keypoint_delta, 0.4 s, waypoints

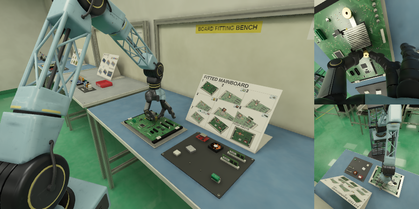R -27 474 887, 0 100 0, 96 0 27, 12, tips 0 -20 175, 30 99 175, 0 15 177, -30 98 175. Base. Camera 527, -2 41 91, 100 5 0

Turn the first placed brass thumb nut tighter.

R499500501491500497510500502t500494500i500500500m500505500r500500500 B500500500
